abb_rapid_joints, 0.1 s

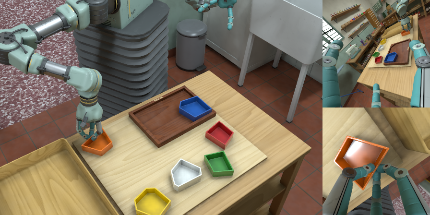R joints 82 109 -103 129 -138 90 3, 210 -546 43, 2 -17 -98, -99 10 -3, 4, tips 0 -12 147, 8 5 146, -6 5 147. L joints 34 38 -12 118 -89 75 -154, 439 92 296, 11 -99 -7, -99 -10 -12, 142, tips 0 82 147, 71 -41 147, -71 -41 147. Torso joints 397. Base. Camera 858 -1210 1038, -34 64 -69, 88 47 0
T_ROB_R: MoveAbsJ [82.1,109.2,-103.2,128.7,-137.6,89.5,3.1], vmax, fine, tool0;
T_ROB_R: g_MoveTo 3.6;
T_ROB_R: Set_thumb [0.0,-12.2,147.1];
T_ROB_R: Set_index [8.0,5.0,146.0];
T_ROB_R: Set_middle [-6.1,4.6,147.3];
T_ROB_L: MoveAbsJ [33.6,37.6,-12.3,118.1,-88.6,74.8,-153.5], vmax, fine, tool0;
T_ROB_L: g_MoveTo 142.1;
T_ROB_L: Set_thumb [0.0,82.0,146.6];
T_ROB_L: Set_index [71.1,-41.0,146.5];
T_ROB_L: Set_middle [-71.1,-41.0,146.5];
Set_torso [396.9];
Set_base [0.0,0.0,0.0];

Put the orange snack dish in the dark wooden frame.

T_ROB_R: MoveAbsJ [82.1,109.3,-103.0,128.8,-137.6,89.7,3.0], vmax, fine, tool0;
T_ROB_R: g_MoveTo 25.9;
T_ROB_R: Set_thumb [0.0,15.0,129.9];
T_ROB_R: Set_index [-22.1,-12.7,120.3];
T_ROB_R: Set_middle [22.9,-13.5,119.8];
Set_base [0.1,0.0,0.0];
